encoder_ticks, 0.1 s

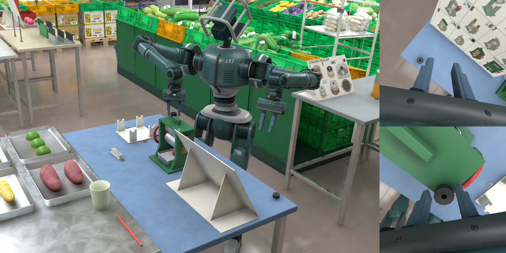R joints 115 29 -115 106 -72 73 46, 425 -99 1078, 1 0 -100, 41 -91 0, 40. L joints 106 65 -94 85 -92 77 18, 566 416 1165, 43 -1 -90, -4 -100 -1, 31. Torso joints 481. Base. Camera 2138 851 1861, -82 -41 -40, -46 89 3
3359,2378,742,3259,1230,2880,2566,40,3252,2788,978,3015,997,2920,2252,31,481,0,0,2048

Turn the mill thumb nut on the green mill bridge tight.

3335,2388,769,3259,1212,2900,2252,40,3251,2788,978,3015,997,2920,2252,31,481,0,0,2048
